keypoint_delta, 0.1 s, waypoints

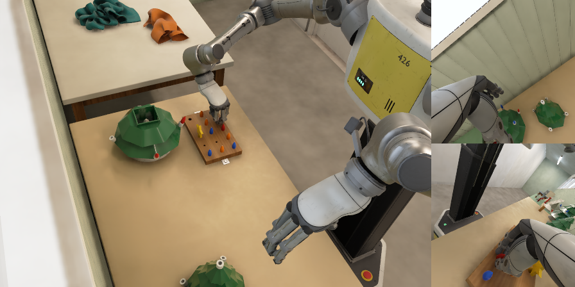R 66 1020 1030, 1 100 0, 63 0 -78, 7, tips 16 36 134, 26 59 136, 7 60 136, -11 44 71. L 184 617 350, 0 100 0, 91 0 41, 104, tips 9 10 133, 25 -112 135, 6 -113 135, -11 -113 131. Base. Camera 1059, 4 75 66, 100 -6 0

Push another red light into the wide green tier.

R501499500495501504501501497t500499500i500502500m500496500r500500500 L500500500 B500500500
